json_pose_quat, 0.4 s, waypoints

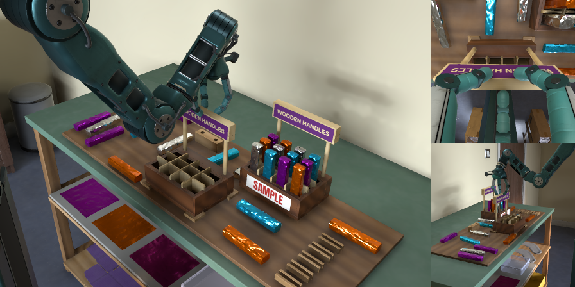R 412 281 246, -5 -5 -100, 1 -100 5, 36, tips 0 -26 153, 23 13 153, -23 13 153. Base. Camera 141 -757 834, 23 81 -55, 97 -26 2
{"arm": {"position": [0.412, 0.281, 0.246], "rotation": [0.027, 0.999, 0.005, -0.027], "gripper": 0.036, "thumb": [0.000, -0.026, 0.153], "index": [0.023, 0.013, 0.153], "middle": [-0.023, 0.013, 0.153]}, "base": [0.000, 0.000, 0.000]}

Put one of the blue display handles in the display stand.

{"arm": {"position": [0.412, 0.282, 0.263], "rotation": [0.026, 0.999, 0.005, -0.025], "gripper": 0.037, "thumb": [0.000, -0.027, 0.153], "index": [0.023, 0.014, 0.152], "middle": [-0.023, 0.013, 0.152]}}
